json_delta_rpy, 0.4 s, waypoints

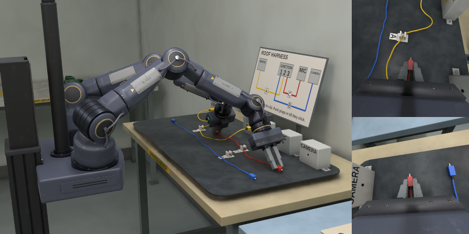R 628 -383 20, 9 -60 -80, -99 -1 -10, 13. L 624 78 17, 8 60 -79, 99 0 11, 13. Base. Camera -173 -1608 572, 33 91 -25, 94 -35 -3

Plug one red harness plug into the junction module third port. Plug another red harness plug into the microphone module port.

{"right": {"position": {"x": 15.3, "y": 31.4, "z": 12.4}, "rotation": {"roll": -0.1, "pitch": -0.1, "yaw": 23.9}, "grip": 0.00}, "left": {"position": {"x": 15.2, "y": -30.8, "z": 30.1}, "rotation": {"roll": -1.4, "pitch": -2.4, "yaw": -23.9}, "grip": 0.00}, "base": {"forward": -0.2, "left": -0.1, "turn_left": 0.0}}
